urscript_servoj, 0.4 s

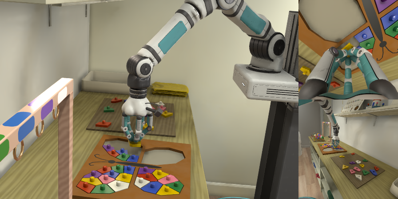R joints -36 52 81 0 47 39, 568 367 830, 0 0 -100, 100 -6 0, 8, tips 0 -12 145, 12 -4 147, 7 10 146, -7 9 146, -11 -4 146. Torso joints 677. Base. Camera 493 1521 1313, 3 -96 -28, -100 -5 7
servoj([-0.6234, 0.9077, 1.4127, 0.0022, 0.8214, 0.6834])
rq_move(243)
set_thumb([0.000, -0.012, 0.145])
set_index([0.012, -0.004, 0.147])
set_middle([0.007, 0.010, 0.146])
set_ring([-0.007, 0.009, 0.146])
set_little([-0.011, -0.004, 0.146])
set_torso([0.677])
set_base([0.000, 0.000, 0.0000])

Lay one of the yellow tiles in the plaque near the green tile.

servoj([-0.6376, 0.9574, 1.3724, 0.0023, 0.8130, 0.7848])
rq_move(255)
set_thumb([0.000, -0.002, 0.139])
set_index([-0.006, 0.002, 0.135])
set_middle([-0.004, -0.005, 0.135])
set_ring([0.003, -0.005, 0.135])
set_little([0.007, 0.002, 0.135])
